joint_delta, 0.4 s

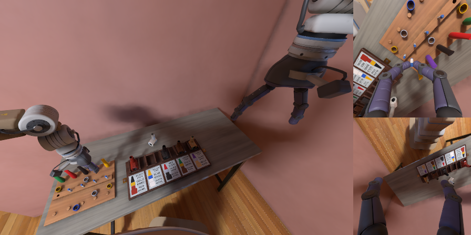R joints 151 18 -122 100 -72 55 75, 344 -193 448, 0 0 -100, 0 100 0, 126, tips 0 -74 146, 0 74 147. L joints 94 68 -113 117 -72 -8 29, 292 412 117, 0 0 -100, 31 95 0, 3, tips 0 9 146, 0 -10 147. Torso joints 640. Base. Head 6 43. Camera 98 11 655, 73 7 -68, 10 -99 0

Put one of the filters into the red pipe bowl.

R501500501500499501500500i500500500 L513318524451486543643497t500492497i500513494 B500500500
